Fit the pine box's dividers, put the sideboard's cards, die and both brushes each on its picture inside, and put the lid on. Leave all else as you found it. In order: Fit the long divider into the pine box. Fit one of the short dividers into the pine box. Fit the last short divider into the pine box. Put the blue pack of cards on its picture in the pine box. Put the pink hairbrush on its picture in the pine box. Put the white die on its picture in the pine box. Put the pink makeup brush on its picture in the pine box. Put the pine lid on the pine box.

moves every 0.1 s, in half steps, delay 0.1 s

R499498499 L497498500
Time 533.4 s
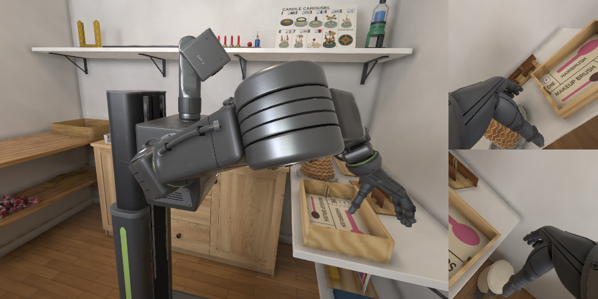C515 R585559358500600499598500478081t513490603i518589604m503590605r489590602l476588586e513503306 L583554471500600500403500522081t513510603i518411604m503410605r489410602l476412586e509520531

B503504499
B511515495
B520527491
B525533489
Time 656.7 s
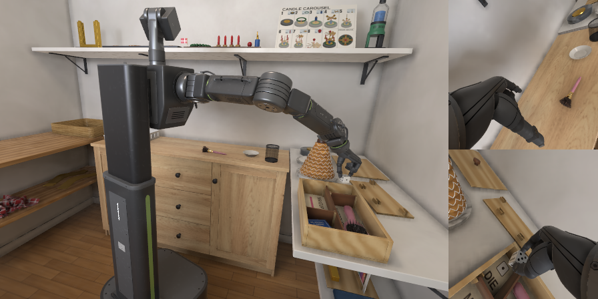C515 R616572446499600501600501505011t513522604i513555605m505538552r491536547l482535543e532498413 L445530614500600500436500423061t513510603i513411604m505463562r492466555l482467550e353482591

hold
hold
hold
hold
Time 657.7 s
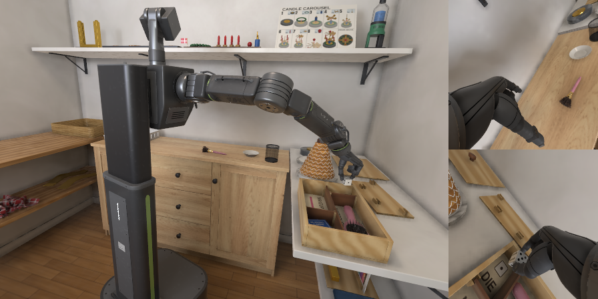C515 R617574446499600500600501503011t513522604i513555605m505538552r491536547l482535543e532498414 L445530614500600500436500423061t513510603i513411604m505463562r492466555l482467550e353482591

hold
R494508503
R491520506499500499500
R491540506
R491554503
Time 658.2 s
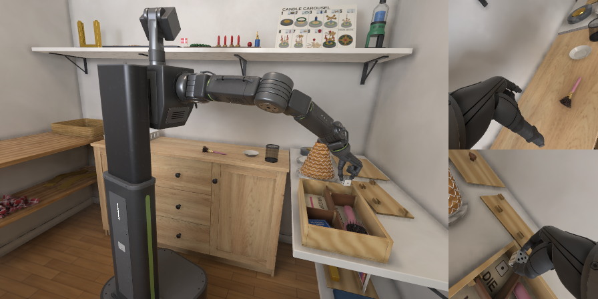C515 R617575446500600500600500503011t513522604i513555605m505538552r491536547l482535543e533498414 L445530614500600500436500423061t513510603i513411604m505463562r492466555l482467550e353482591

R494564500
R496568499
R497564500
R497558500
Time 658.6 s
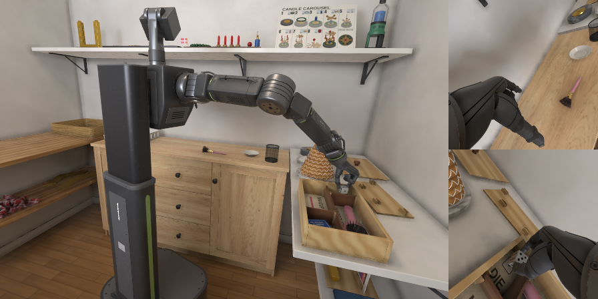C515 R616584447500600500600500503011t513522604i513555605m505538552r491536547l482535543e536500418 L445530614500600500436500423061t513510603i513411604m505463562r492466555l482467550e353482591

R497546500
R497534500t500510498i501491498
Rt500503499i500497499
R497508500t500499500i500501500
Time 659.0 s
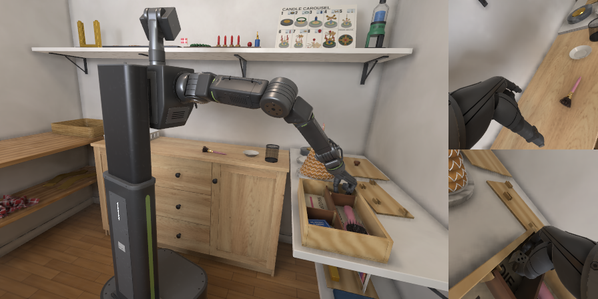C515 R616592447500600500600500503012t512522605i513555605m505538552r491536547l482535543e539502422 L445530614500600500436500423061t513510603i513411604m505463562r492466555l482467550e353482591

Ri500501500
Rt500498500i500501500
Rt500497500i500502500
Rt500495500i500505500m500500502r500499501l500500501
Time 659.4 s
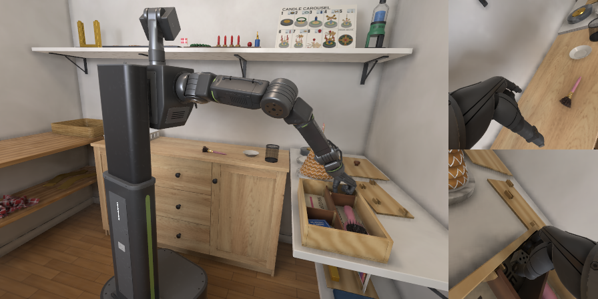C515 R616594447500600500600500503014t512521605i512557605m505538552r491536547l482535543e539502423 L445530614500600500436500423061t513510603i513411604m505463562r492466555l482467550e353482591

Rm500499505r500499504l501498502
Rt500498500r500499503l500498504
Rm500500505r500499505l500499503
Rm500500505r500499504
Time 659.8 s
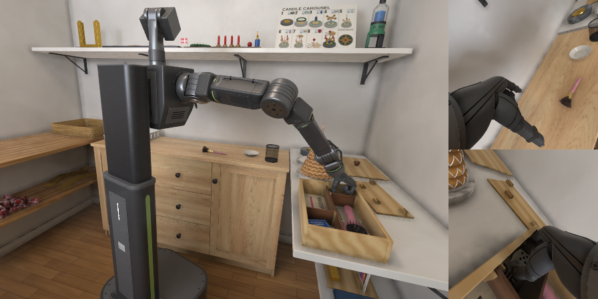C515 R616594447500600500600500503020t512516605i512562605m505537557r491535550l482533545e539502423 L445530614500600500436500423061t513510603i513411604m505463562r492466555l482467550e353482591

Rr500499504l501500501
Rr500500502l501500501
Rm500500501r500500502l500500501
Rm500500501r500500501l500500501
Rl500500501
Rl500500501
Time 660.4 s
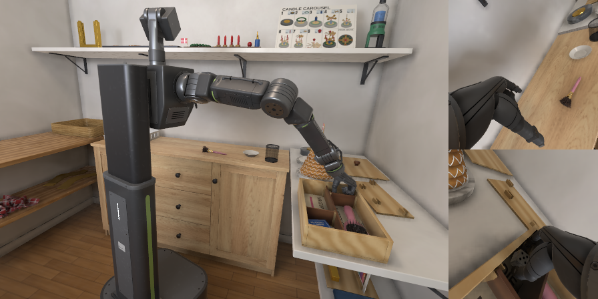C515 R616594447500600500600500503021t512516604i512562605m505537562r492534555l482533549e539502423 L445530614500600500436500423061t513510603i513411604m505463562r492466555l482467550e353482591

Rl500500501
Rl500500501 Li501500500m500500504
Li503500500m499496519
Li505500500m499481535
Li505498500m500454536
Lm501456522
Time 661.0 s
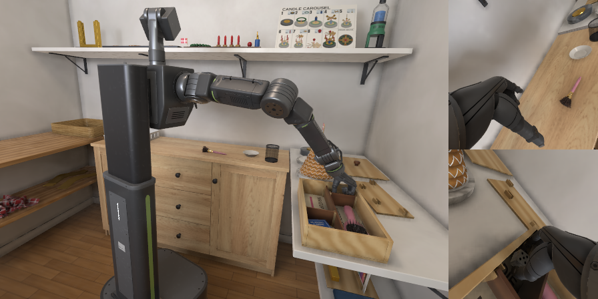C515 R616594447500600500600500503021t512516604i512562605m505537562r492534555l482533549e539502423 L445530614500600500436500423060t513510603i515413605m504462575r492466555l482467550e353482591

Li502497499m501466506
Lm501485500
hold
R497494500 L499502499t500498501i500505501m500504500
